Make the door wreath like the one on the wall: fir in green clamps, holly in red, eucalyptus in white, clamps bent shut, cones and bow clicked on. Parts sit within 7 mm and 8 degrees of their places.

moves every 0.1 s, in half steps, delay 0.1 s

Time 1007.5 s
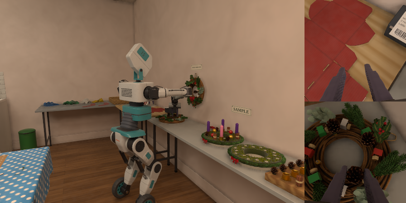C508 R561613777506586550599500487038e576536673 L496590866519587546593500462044e412524812

hold
hold
hold
R501512498
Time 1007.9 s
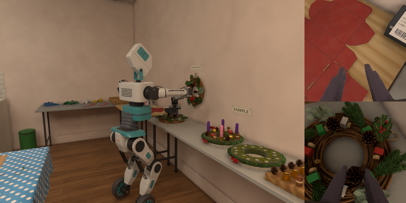C508 R561615777506586550599500487038e576537673 L496590866519587546593500462044e412524812

R501524498
R500528500
R500536497 L502502501
R501536498
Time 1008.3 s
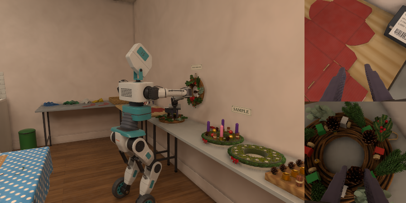C508 R561616777507586551599500487038e576538673 L496590865519587546593500462044e412523812

hold
hold
hold
R501518498
R501506498494498501510
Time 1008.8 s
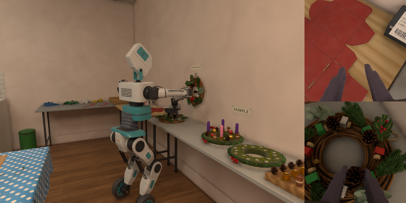C508 R561617777507585552599500487038e576539673 L496590865519587546593500462044e412524812

R501502498494500501506
R500502500497500500500
hold
R498496499
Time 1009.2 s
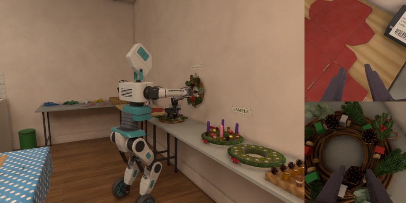C508 R561617777507587549599500487047e576538674 L496590866519587546593500462044e412524812

R498482489
R500464477
R505440456500504500500
R518428436497510500511
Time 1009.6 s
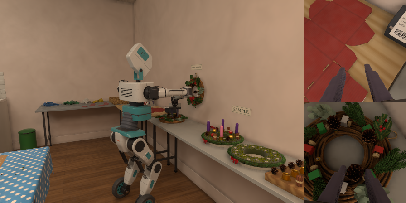C508 R561613775506587550599500487044e577536671 L496590866519587546593500462044e412523812

R549452421495520504500
R579486411492532504520
R593504405492538504500
R593506405493538502509e504492421
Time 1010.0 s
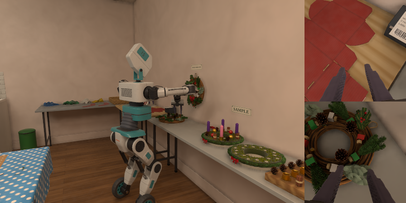C508 R571603758512588545596501472063e580530656 L496590866519587546593500462044e412524812

R595506406494540501500e500494423
R594504408497540500508e497498428
R595504406498540499500
R595504406497540498509
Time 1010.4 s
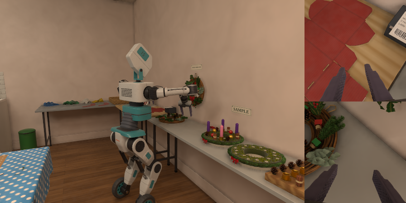C508 R591604738523590537584501445080e580529639 L496590866519587546593500462044e412523812

R595504406500540497500
R597504407501540496509
R594504408501538496500
R594504408502538494507
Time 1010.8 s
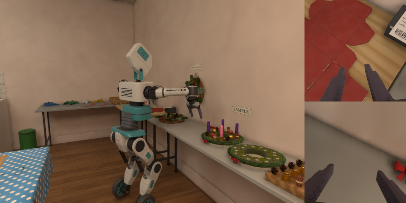C508 R612605717535589529564500423098e578531625 L496590866519587546593500462044e412523813

R590512410505536494500
R581522418504530495500e487506470
R557528443501518496500e493506482
R531528468500508497500e496506492
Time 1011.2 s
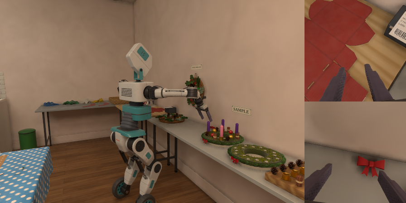C508 R632608698544587520541500409105e575533616 L496590866519587546593500462044e412523812

R511520486
R504506495
hold
hold
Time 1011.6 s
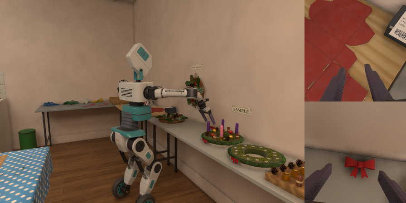C508 R636612693546587519538500408105e574534615 L496590866519587546593500462044e412523812

R514512498501496498500
R528526496501494498496
R537542497500494500500
R539552501500494500500
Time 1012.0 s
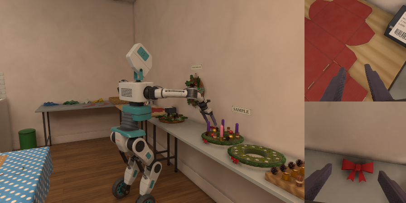C508 R640615693546586520541500409105e574535615 L496590866519587546593500462044e412523812

R531548506500496500500
R521538506
R511520506
R503506502
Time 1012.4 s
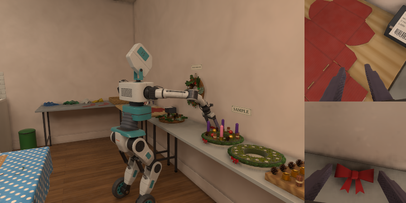C508 R646625694545587521543500410101e577538621 L496590866519587546593500462044e412523812

R500498500500500500496
hold
R500500500500500500496
hold
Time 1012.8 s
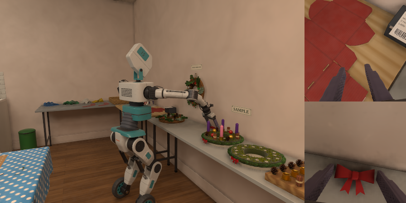C508 R646625694545587521543500410097e577538622 L496590866519587546593500462044e412523812

R500500500500500500496
hold
R500500500500500500496
hold
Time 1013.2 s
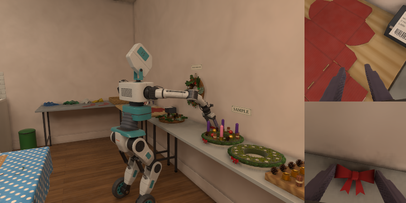C508 R646625694545587521543500410089e577538622 L496590866519587546593500462044e412523812

R500500500500500500496
hold
R500496500500500500496
R500480500
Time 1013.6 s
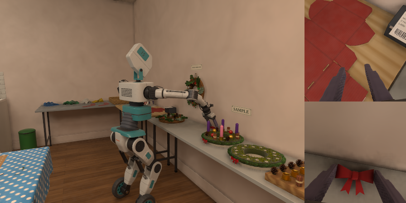C508 R646625694545587521543500410083e577538622 L496590866519587546593500462044e412523812

R500456500500500500496
R499420502
R491396508500500500496
R460414533e496466495
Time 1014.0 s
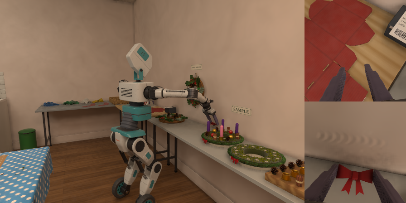C508 R646612694545587522543500410079e576536619 L496590866519587546593500462044e412523812

R429448562500500500496e505474516
R411478579
R403494583500502500496
R401502583
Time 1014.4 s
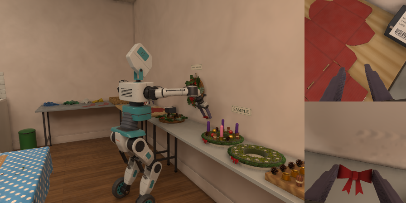C508 R633602705545586522543500410076e577530621 L496591866519587546593500462044e412523812

R401502586499500502496
R401500586
R401500586502500501496e510488587
R401502583
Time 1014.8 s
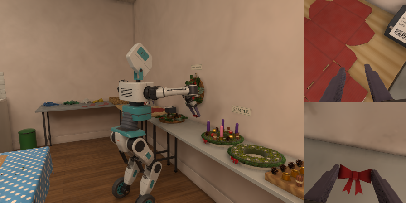C508 R608602726545587521542500409072e580530636 L496590866519587546593500462044e412523812

R401500583500500500496
R402500584500500500505
R402500584
R401500586502500501505
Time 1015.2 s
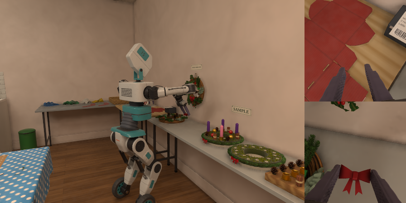C508 R587602745546586521542500409069e580528658 L496590866519587546593500462044e412523812

R401500586
R402500584500500500505
R401500583
R401500583502500501505
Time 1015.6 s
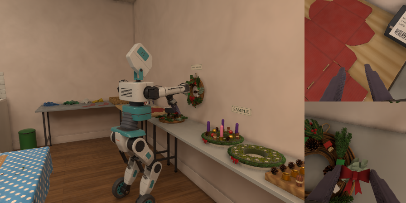C508 R565602763546587520541499409065e572529682 L496590866519587546593500462044e412523812

R402502584
R409516579502498501505
R419532569
R445540547
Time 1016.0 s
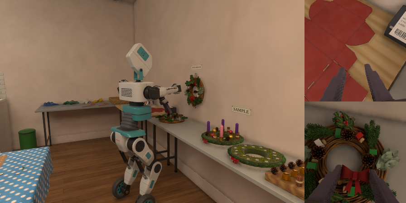C508 R544605781545587520541500409063e556532703 L496590866519587546593500462044e412523812

R473540522501500498505
R492526507
hold
R502500501500500500505
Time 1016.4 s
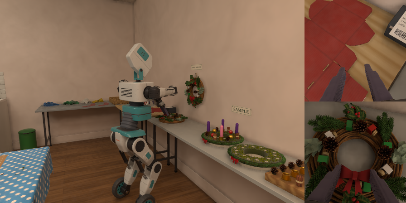C508 R539611785546586520541500409066e548537710 L496590866519587546593500462044e412523812

R502500501500500500505
R500500500500500500505
R501500498500500500505
R501500498500500500505
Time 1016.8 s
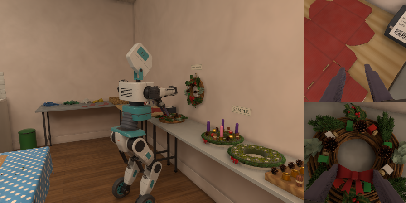C508 R539611785546586520541500409078e548537710 L496590866519587546593500462044e412523812

R500500500500500500505
R500500500500500500505
R500500500500500500505
R500500500500500500490
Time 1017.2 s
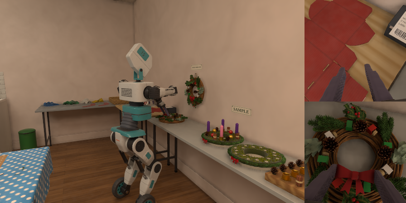C508 R539611785546586520541500409085e548537710 L496590866519587546593500462044e412523812

R500506500500500500490
R499514502500500500490
R499516502
R500514500
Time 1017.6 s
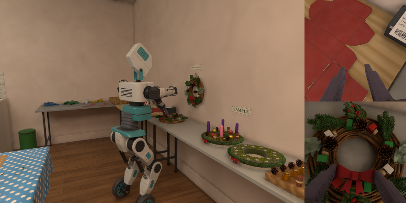C508 R539613785546586520541500409086e548537710 L496590866519587546593500462044e412523812

R500512500
R500512500
R500508500
R500504500
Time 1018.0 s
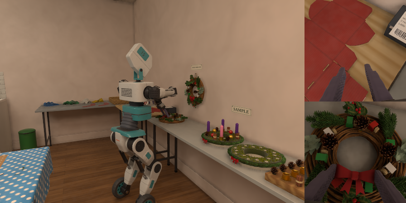C508 R539616785546586520541500409087e547539710 L496590866519587546593500462044e412523812

hold
hold
R500510500
R500522500
R500526500
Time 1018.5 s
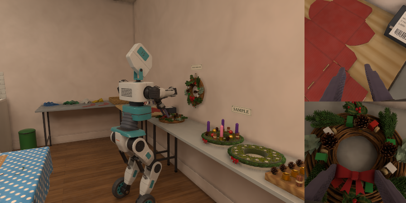C508 R539617785546586520541500409087e547540710 L496590866519587546593500462044e412523812

R500532500
R500534500
hold
hold
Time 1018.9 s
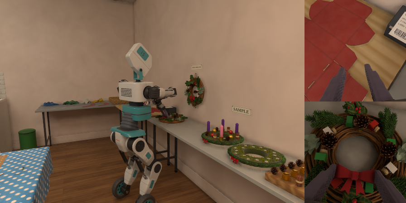C508 R539617785547586521541500409087e547540711 L496590865519587546593500462044e412523812

R500518500
R500506500496498505510
R500504500
hold
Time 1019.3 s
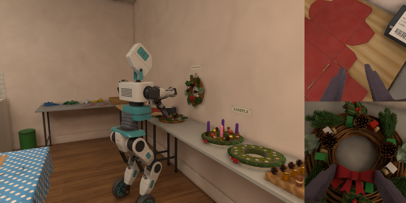C508 R539617785547586521541500409087e547540711 L496591866519587546593500462044e412523813

hold
hold
hold
R498496499
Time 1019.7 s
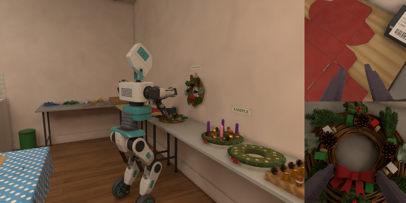C508 R539617785546587520541500409097e547540711 L496590866519587546593500462044e412523812

R498484499
R500464500
R504436498
R510414490500502500509 L500500500
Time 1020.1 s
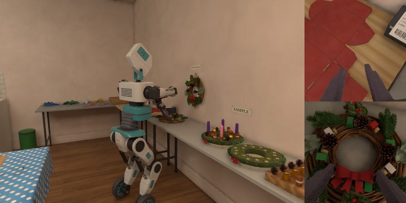C508 R539615785545587520541500409097e548538710 L496590866519587546593500462044e412523812

R530416470
R551430451500500500519
R567444437
R571452431500500500527
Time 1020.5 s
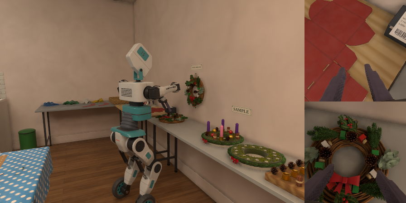C508 R543598781546587520541500409097e556527703 L496590866519587546593500462044e412523812

R569456431
R565460436498500499503
R549470451
R530480470
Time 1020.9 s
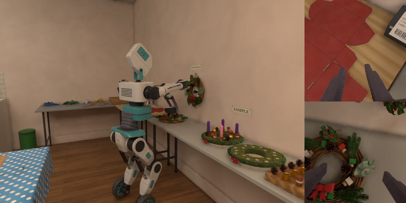C508 R558587766545586522542501409128e568521687 L496590866519587546593500462044e412523812

R514492488
R505498496
hold
hold
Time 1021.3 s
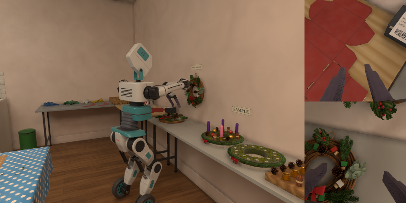C508 R564584761546586521542500409128e571520682 L496590866519587546593500462044e412523812

hold
hold
hold
hold
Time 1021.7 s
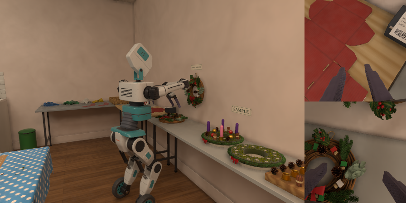C508 R564584761546586521541500409128e571520682 L496590866519587546593500462044e412523812

hold
hold
hold
hold
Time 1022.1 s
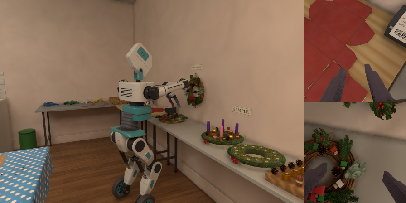C508 R564584761546586521541500409128e571520682 L496590866519587546593500462044e412523812

done
